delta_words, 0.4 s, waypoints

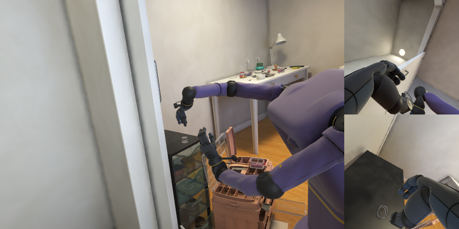R 11 385 1274, 0 100 -2, -34 2 94, 44, tips 16 11 105, 26 70 106, 7 70 106. L 114 379 1040, 0 -63 77, 60 62 51, 44, tips 16 -11 105, 26 -70 107, 7 -70 107. Camera 1142, -3 25 97, 99 13 0

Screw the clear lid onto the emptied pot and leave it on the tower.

done
